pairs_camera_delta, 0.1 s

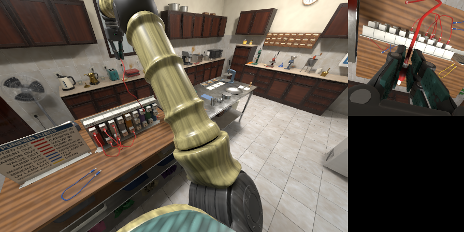R -351 -384 747, 0 80 59, -77 38 -51, 13. Base. Head -54 36. Camera 845, 0 -80 -59

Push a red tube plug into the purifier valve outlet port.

position x=-3 y=+0 z=+2 rotation rx=-0.1 ry=+0.2 rz=-0.2 grip=-13 | base forward=-3 left=+0 turn_left=+0.0
